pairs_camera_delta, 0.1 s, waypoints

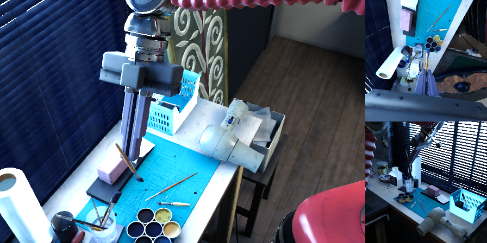R -93 54 670, -18 95 26, 93 25 -26, 5. Camera 1631, 0 -69 -72

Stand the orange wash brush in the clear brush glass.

position x=-25 y=+15 z=-42 rotation rx=+2.4 ry=-11.3 rz=-3.6 grip=-5
